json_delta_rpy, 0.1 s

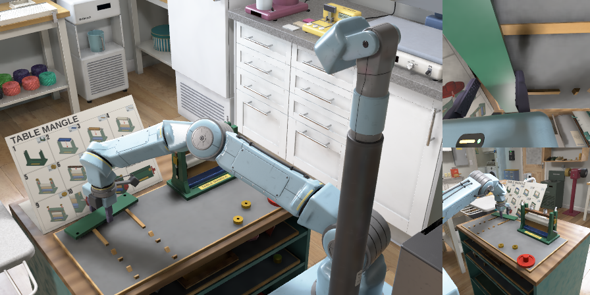R 687 284 30, 0 0 -100, -98 -19 0, 66. Base. Camera -482 772 1005, 68 -52 -52, -61 -79 -2

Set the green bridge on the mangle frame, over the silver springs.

{"arm": {"grip": 0.36}}
